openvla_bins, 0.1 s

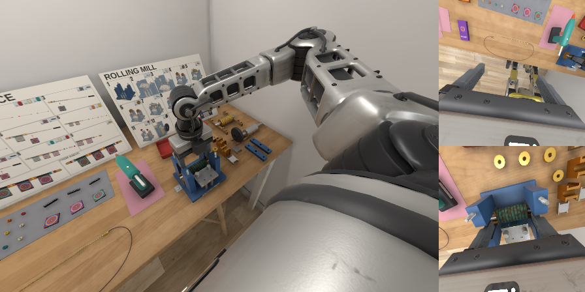R -76 49 474, 0 69 72, 77 -46 44, 80. L -353 63 91, 0 69 72, 76 -46 45, 110. Base. Head -40 46. Camera 461, 0 -69 -72

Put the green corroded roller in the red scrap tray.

128 131 131 128 128 128 185 128 128 128 128 128 128 255 128 128 128 128 128
